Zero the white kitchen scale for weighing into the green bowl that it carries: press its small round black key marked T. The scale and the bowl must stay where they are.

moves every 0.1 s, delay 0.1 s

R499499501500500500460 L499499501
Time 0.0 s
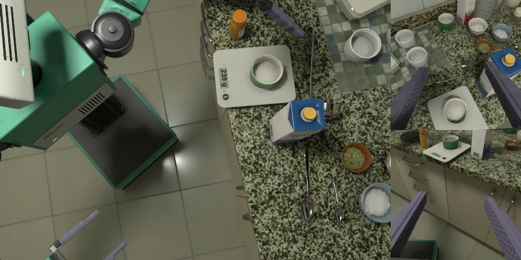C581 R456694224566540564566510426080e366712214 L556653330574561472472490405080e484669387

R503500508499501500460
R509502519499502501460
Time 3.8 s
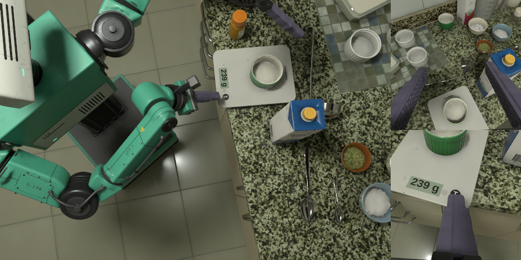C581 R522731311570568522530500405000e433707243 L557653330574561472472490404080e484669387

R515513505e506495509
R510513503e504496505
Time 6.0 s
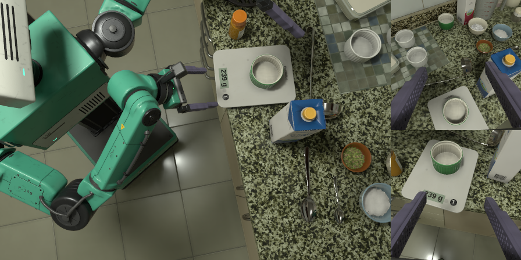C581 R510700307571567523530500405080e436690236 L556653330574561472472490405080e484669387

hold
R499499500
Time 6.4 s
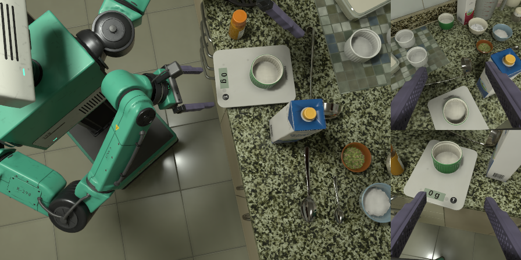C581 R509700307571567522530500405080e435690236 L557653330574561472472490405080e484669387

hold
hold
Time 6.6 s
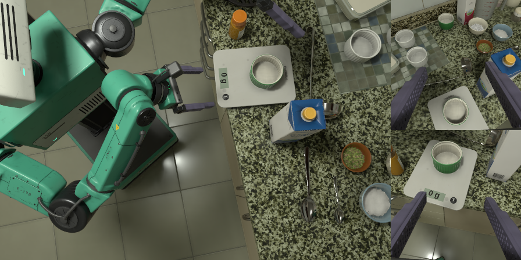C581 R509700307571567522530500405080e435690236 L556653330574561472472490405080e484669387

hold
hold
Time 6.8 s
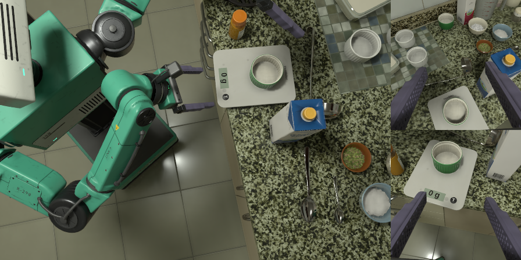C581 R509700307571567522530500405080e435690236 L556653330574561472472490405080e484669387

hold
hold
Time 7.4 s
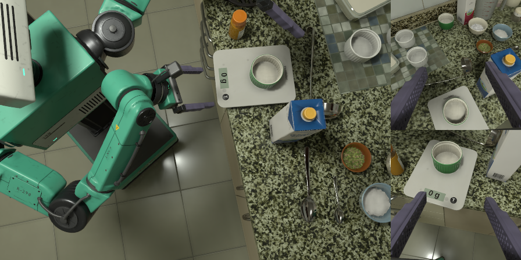C581 R509700307571567522530500405080e435690236 L556653330574561472472490405080e484669387

hold
hold
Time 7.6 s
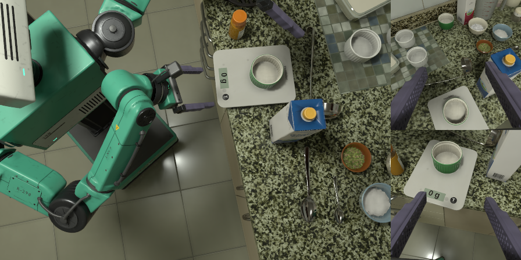C581 R509700307571567522530500405080e435690236 L556653330574561472472490405080e484669387

done
